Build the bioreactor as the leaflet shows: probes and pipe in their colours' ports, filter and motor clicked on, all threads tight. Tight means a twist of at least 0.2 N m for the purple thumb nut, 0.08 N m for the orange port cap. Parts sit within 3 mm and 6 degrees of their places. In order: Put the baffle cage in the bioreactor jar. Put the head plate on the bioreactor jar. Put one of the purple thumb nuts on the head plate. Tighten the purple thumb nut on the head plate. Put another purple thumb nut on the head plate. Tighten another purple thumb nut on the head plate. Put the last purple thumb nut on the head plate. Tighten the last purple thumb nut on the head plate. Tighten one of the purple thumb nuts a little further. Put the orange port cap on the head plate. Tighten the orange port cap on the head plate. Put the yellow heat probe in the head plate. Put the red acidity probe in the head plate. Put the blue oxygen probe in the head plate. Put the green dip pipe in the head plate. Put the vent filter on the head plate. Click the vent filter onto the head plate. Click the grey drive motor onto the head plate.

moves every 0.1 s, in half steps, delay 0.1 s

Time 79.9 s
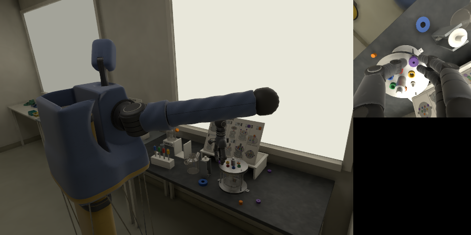C519 R560688580500600501475499597025t500476676i515523677m485523678e585563482

R498498502500406500500
R500498502500404498500e499494504
R500498502500404498500
R497494504500406500500
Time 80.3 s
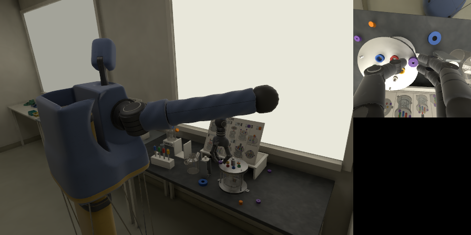C519 R560688580500600501412500548026t500475676i515524678m485523678e585561483

R495496503500408500500
R497498504500408500500
R497498504500406500500
R495498503500406500500
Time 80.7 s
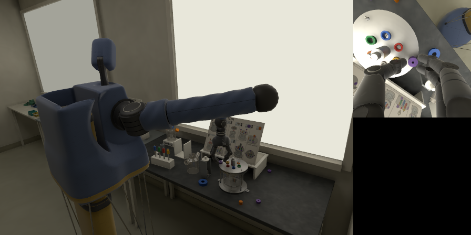C519 R560688581500600501401500489026t500475676i515524678m485523678e585561484

R496496501500406500500e497488504
R496496501500406500500
R494496501500404498500
R494496501500404500500e500492500
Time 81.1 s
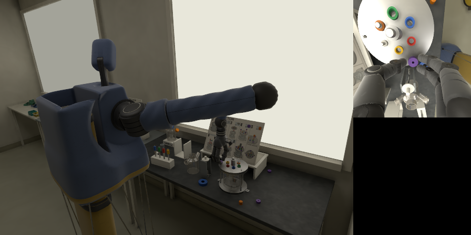C519 R560688581500600500431500427026t500475676i515524678m485523678e585559485

R494498499500406500500
R494498501500406500500e500492502
R494498499500404500500
R496496499500406500500e498490500
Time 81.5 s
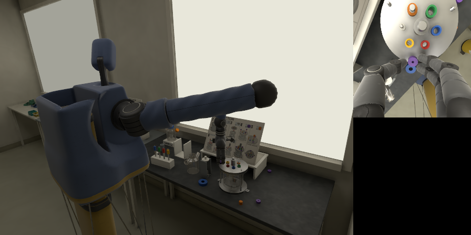C519 R559688581500600500496500400026t500475676i515524678m485523678e584556487

R494498499500404500500
R494496499500404500500e498490500
R494498497500406500500
R496500497500404500500e498490500
